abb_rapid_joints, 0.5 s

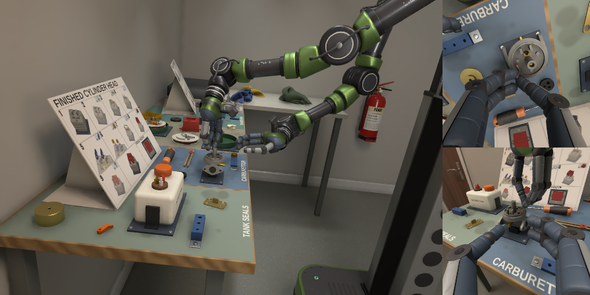R joints -23 5 59 105 -47 -25, 571 91 95, 87 48 -15, 49 -87 3, 33, tips 0 -26 145, 12 25 147, -12 24 147. L joints -17 42 36 -43 -78 -88, 683 121 100, -3 5 -100, 40 92 3, 0, tips 0 8 146, 12 -7 147, -12 -4 146. Torso joints 796. Base. Camera 607 1033 426, 4 -94 -34, -99 -7 9
T_ROB_R: MoveAbsJ [-23.4,4.9,58.6,104.7,-47.4,-25.1], vmax, fine, tool0;
T_ROB_R: g_MoveTo 32.9;
T_ROB_R: Set_thumb [0.0,-25.6,145.3];
T_ROB_R: Set_index [11.5,24.5,147.0];
T_ROB_R: Set_middle [-11.5,24.3,146.9];
T_ROB_L: MoveAbsJ [-16.9,41.9,35.6,-43.0,-78.2,-88.0], vmax, fine, tool0;
T_ROB_L: g_MoveTo 0.0;
T_ROB_L: Set_thumb [0.0,7.8,145.7];
T_ROB_L: Set_index [11.5,-6.9,147.3];
T_ROB_L: Set_middle [-11.5,-4.5,145.7];
Set_torso [795.7];
Set_base [0.0,0.0,0.0];

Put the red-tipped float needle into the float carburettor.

T_ROB_R: g_MoveTo 33.0;
T_ROB_R: Set_thumb [0.0,-25.8,145.4];
T_ROB_R: Set_index [11.5,24.5,147.1];
T_ROB_R: Set_middle [-11.5,24.3,147.1];
T_ROB_L: MoveAbsJ [-9.8,39.1,43.8,-23.1,-77.1,-102.0], vmax, fine, tool0;
T_ROB_L: Set_thumb [0.0,5.1,144.8];
T_ROB_L: Set_index [11.5,-2.9,145.5];
T_ROB_L: Set_middle [-11.5,-4.2,145.6];
